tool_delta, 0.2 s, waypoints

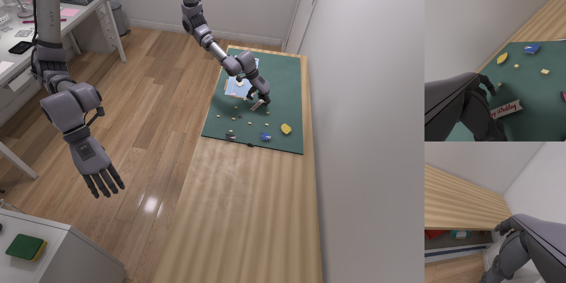R -287 614 347, 0 100 0, 63 0 -78, 96, tips 15 -12 123, 26 105 124, 5 106 125, -16 106 122, -40 102 103. L 252 800 875, 0 100 -1, -88 0 47, 32, tips 15 -14 110, 24 -78 111, 5 -44 74, -11 -40 66, -27 -37 59. Base. Camera 1654, 2 79 61, 100 -3 0

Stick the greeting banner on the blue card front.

R500500500 L500500505500499500496t500496499i500503499m500500500r500500499l500500499 B500500500
